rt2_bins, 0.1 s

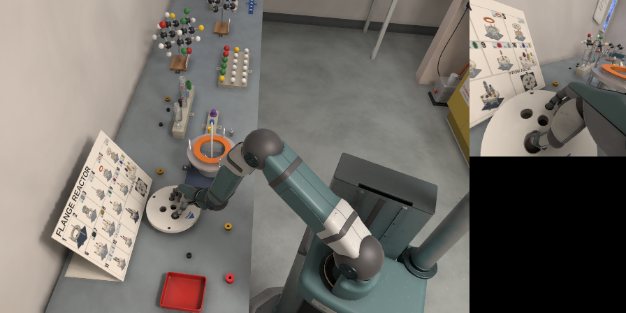R -44 -600 51, 35 -43 -83, -75 -66 3, 38, tips 15 10 125, 15 83 125, 6 44 74. Base. Camera 570 -136 1173, -62 -24 -74, -42 90 5

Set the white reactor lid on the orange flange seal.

0 128 128 127 128 128 128 153 128 128 128 128 128 128 128 128 128 128 128 128
